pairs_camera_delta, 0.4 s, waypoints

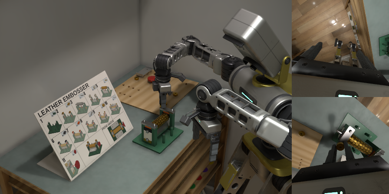R 75 30 1724, 1 86 51, 18 51 -84, 25. L 189 161 1252, 0 86 51, -32 -48 81, 110. Base. Camera 1045, -1 -86 -51

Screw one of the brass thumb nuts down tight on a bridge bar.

R: position x=+0 y=+1 z=+1 rotation rx=+0.3 ry=+46.5 rz=+27.8 grip=-24 | L: position x=+0 y=+0 z=+0 | base forward=+0 left=+0 turn_left=+0.0
